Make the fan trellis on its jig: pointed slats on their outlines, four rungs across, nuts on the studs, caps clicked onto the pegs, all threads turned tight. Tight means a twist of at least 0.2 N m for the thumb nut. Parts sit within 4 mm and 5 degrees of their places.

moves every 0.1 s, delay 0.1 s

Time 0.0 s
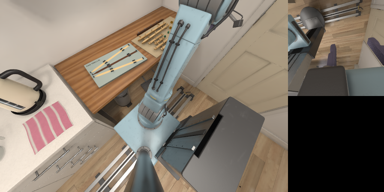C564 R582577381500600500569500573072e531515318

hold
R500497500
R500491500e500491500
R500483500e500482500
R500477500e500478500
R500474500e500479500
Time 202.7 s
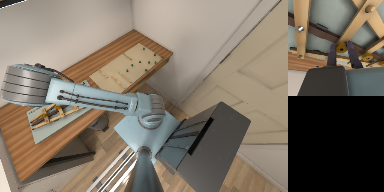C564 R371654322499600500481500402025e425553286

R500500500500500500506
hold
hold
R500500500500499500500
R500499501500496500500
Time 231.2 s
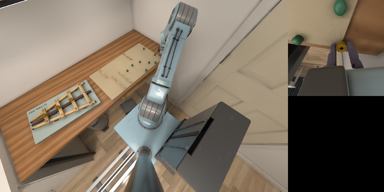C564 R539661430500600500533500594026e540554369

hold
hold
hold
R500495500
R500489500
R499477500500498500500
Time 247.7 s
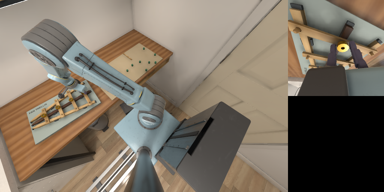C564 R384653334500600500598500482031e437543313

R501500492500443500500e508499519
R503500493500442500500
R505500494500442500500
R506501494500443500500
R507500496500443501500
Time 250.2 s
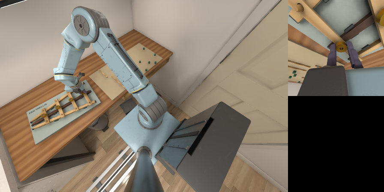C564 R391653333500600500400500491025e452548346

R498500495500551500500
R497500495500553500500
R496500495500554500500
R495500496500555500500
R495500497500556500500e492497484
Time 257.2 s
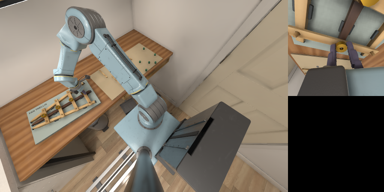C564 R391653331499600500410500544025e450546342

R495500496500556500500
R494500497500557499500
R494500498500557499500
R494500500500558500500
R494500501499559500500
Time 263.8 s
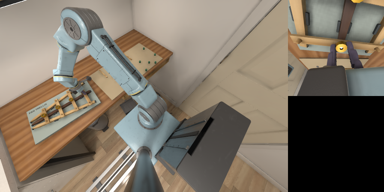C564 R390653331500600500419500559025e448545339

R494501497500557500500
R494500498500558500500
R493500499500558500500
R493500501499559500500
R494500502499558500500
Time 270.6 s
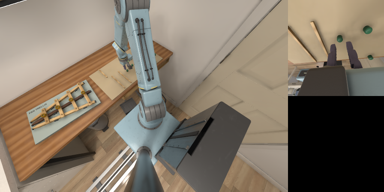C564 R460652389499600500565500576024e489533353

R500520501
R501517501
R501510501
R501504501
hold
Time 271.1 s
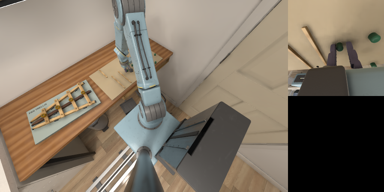C564 R461661390500600501563499577024e486538358

hold
R500499500500500500476
hold
R500500500
hold
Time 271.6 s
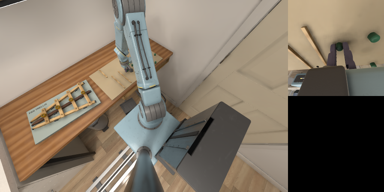C564 R461661390500600501563499577016e486538358

hold
hold
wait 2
R500496500
R500489500
R500477500500499500500
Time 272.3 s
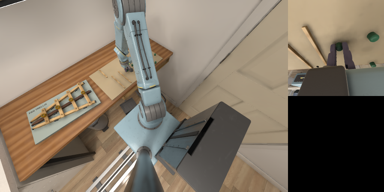C564 R461659390500600501563499577015e486538358

R497468497500498500500
R483466488500497500500
R468470478499496500500
R455483470499495500500
R451496466500495500500
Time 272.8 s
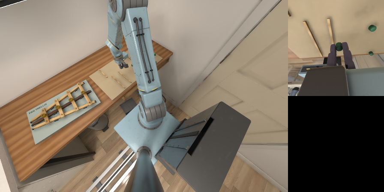C564 R451643383500600501559500581015e487529347

R448502465500495500500
R448502465500495500500
R448502464500495500500
R448502464500495500500
R448501465500495501500
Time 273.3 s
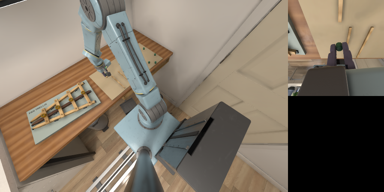C564 R423644363501600501551499586015e470530339

R448501465500495500500
R448502464500495500500e470513489
R448502464500495500500e470515489
R449502465500495500500e469516486
R448502464500495501500e468517484
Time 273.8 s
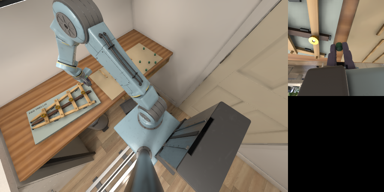C564 R394645343501600501543499590015e453536331

R449502465500495501500
R448501464499495500500
R449502465500495500500
R448502465500495500500
R449502465500496501500
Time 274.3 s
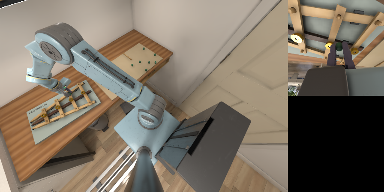C564 R366646323501600501534499594015e435548321

R450502466500496501500
R453501467500495500500
R456501469500495500500
R461501473500496501500
R467501479500496501500
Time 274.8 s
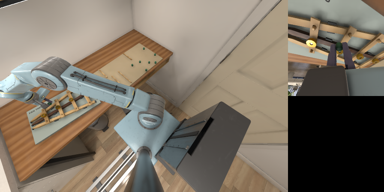C564 R340647305501600501525499597015e418568308

R473501482500496501500
R479501486500497500500
R485500490500497500500
R493500496
hold
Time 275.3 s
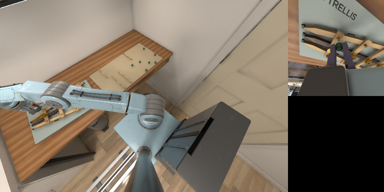C564 R328647297501600501519499598015e410590297

hold
hold
R500500500
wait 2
R500501500
R500503500
R499505500499500500500
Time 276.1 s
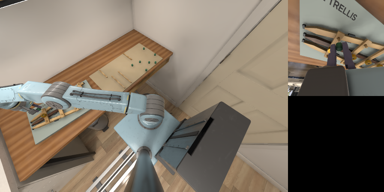C564 R328647297500600501519499598015e409590297

R499506501
R500506501
R500506500
R500506500
R500506500
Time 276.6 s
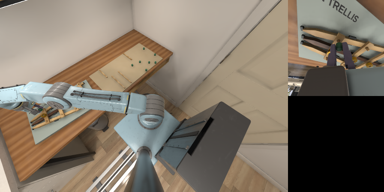C564 R328650298500600500519500598015e409592297

R500505500
R500505500
R500505500
R500503500
hold
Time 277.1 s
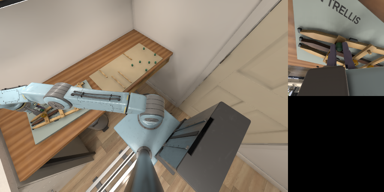C564 R328653298500600500519500598015e409593298

hold
R500501500500501500510
hold
hold
hold
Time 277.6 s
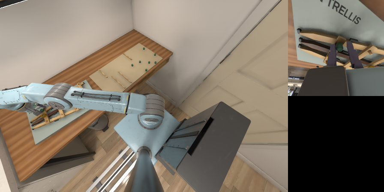C564 R328653298500600500520500598025e409593298

R500495499
R500486498
R500485502
R502493510
R502501512
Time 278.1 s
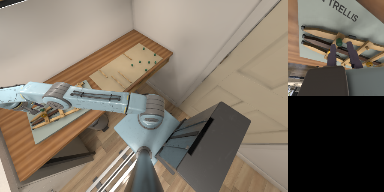C564 R328649298500600500520500598025e409592297

R501504506
R500508500
R500511500
R500515500
R500519500
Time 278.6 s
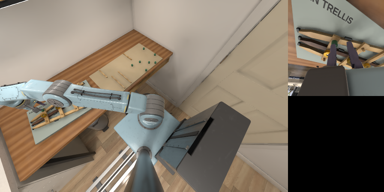C564 R328650301499600500520500598025e409591300

R501521500
hold
hold
R500510501
R500500501
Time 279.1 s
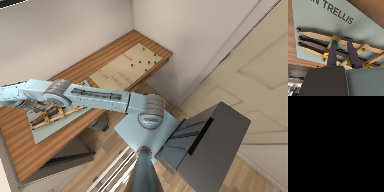C564 R328650301499600499520501598025e409590300

R500494500
R502489501
R509483507
R518480514500501500500
R525485520500502500500
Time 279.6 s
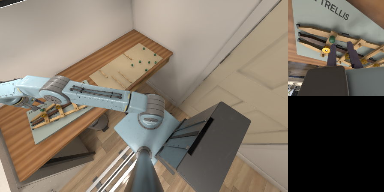C564 R331645303500600500520500598025e411585301

R529495521500503500500e521458524
R532501522500503500500
R538501527500503500500
R545501533500504500500
R551502538500505500500
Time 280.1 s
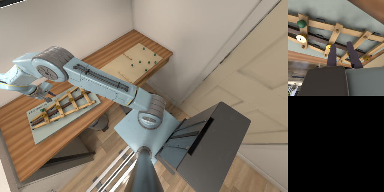C564 R349642316500600500526500597025e423561313

R554502539500506499500
R553502537500505499500
R553502538500505499500
R553501539500505500500
R553502539500505500500
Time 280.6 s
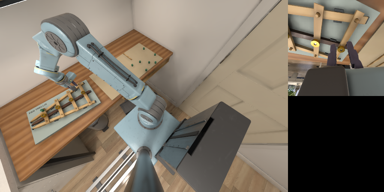C564 R378643337500600500536500593025e441544326

R552502538500505499500e532485520
R553502538500505499500e532487520
R552501538500505500500e531488518
R552501538500505500500e531490517
R553502539500505500500e531492517
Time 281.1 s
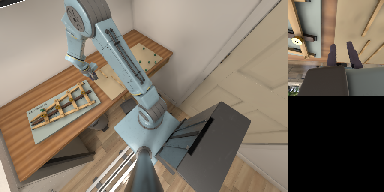C564 R407644359499600500544500590025e459535337

R553502538500505500500e531494517
R553502538500506499500e531495517
R552502538500505499500
R552502539500505500500
R554502539500505500500
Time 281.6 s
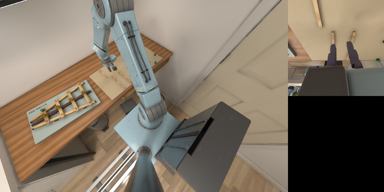C564 R436645380500600500553500585025e476532346

R553502538501505500500
R552502538501505500500
R547503534500506500500
R539506529500506500500
R529510521500505500500
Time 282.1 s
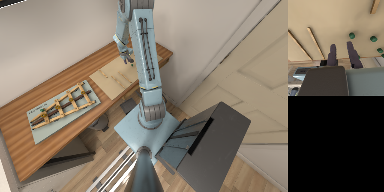C564 R464647400499600500562500579025e493534355

R516514512500503500500
R507513505500502499500
hold
R500501500
hold
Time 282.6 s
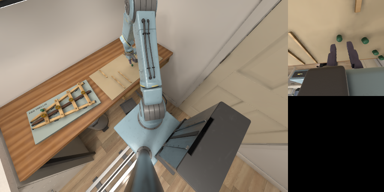C564 R470652405500600500565500576025e496538360

hold
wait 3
R499510500500499500500
R499519500
R500521500500499500500
R501517500
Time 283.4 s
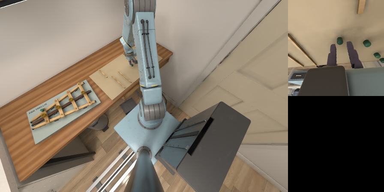C564 R470656405500600500564500577025e495540362

R501510501
R501504501
hold
R500500501500500500475
hold
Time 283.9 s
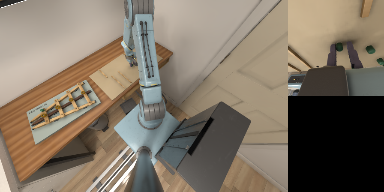C564 R470661405500600500564500577025e494543365

hold
hold
hold
hold
hold
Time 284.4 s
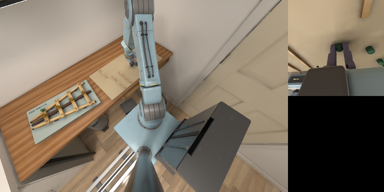C564 R470661406500600500564500577016e494543365

hold
R500483499
R498466497
R488460487
R474465476
R462478465500500500500
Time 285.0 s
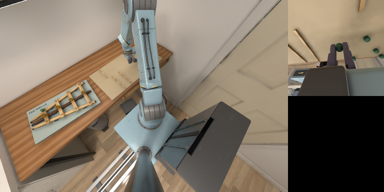C564 R466647402500600500564500577016e495536358

R457494458
R453501456
R452501455
R453501455e473498483
R454502456
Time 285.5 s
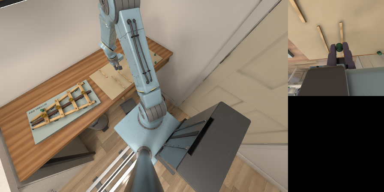C564 R442644378500600501564499577016e481529345

R453502456
R452501455
R453501456
R454502456
R454502455
